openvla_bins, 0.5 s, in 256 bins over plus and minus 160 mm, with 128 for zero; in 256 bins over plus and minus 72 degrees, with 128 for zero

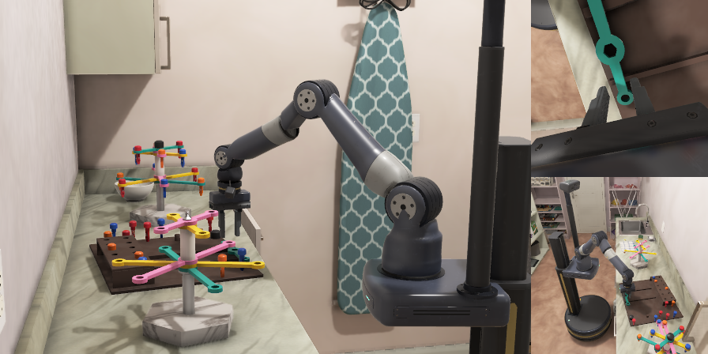R -104 161 2124, -1 98 19, -94 6 -35, 34. Base. Camera 633, 0 -98 -19

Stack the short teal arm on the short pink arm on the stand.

128 141 130 128 129 128 79 128 128 128
